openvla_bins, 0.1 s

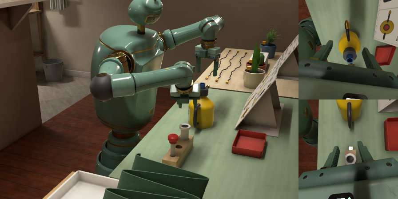R 157 22 1473, 18 55 81, 97 1 -22, 50. L 271 -131 1710, 1 93 38, 76 24 -61, 81. Base. Camera 743, -1 -93 -36

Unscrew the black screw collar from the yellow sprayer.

133 125 139 140 134 129 116 122 134 117 129 139 134 181 128 128 128
